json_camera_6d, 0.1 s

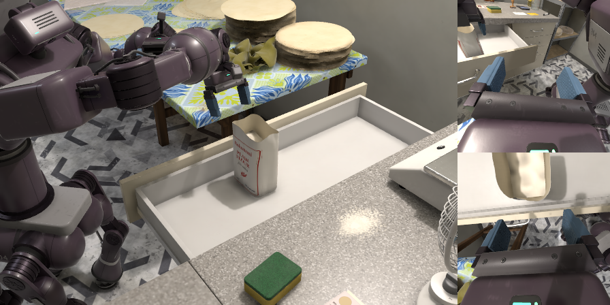R 4 -128 1273, 25 93 28, -79 37 -49, 94. L -224 -285 1424, -3 64 -77, -100 2 6, 94. Camera 858, -3 -81 -59
{"right": {"position": [0.004, -0.128, 1.273], "rotation": [0.551, 0.100, -0.828, -0.795, 0.365, -0.485], "gripper": 0.094}, "left": {"position": [-0.224, -0.285, 1.424], "rotation": [-0.054, -0.765, -0.641, -0.998, 0.022, 0.059], "gripper": 0.094}}

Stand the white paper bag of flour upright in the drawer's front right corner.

{"right": {"position": [0.011, -0.134, 1.270], "rotation": [0.505, 0.042, -0.862, -0.814, 0.356, -0.459], "gripper": 0.094}, "left": {"position": [-0.224, -0.285, 1.424], "rotation": [-0.055, -0.765, -0.641, -0.998, 0.023, 0.059], "gripper": 0.094}}
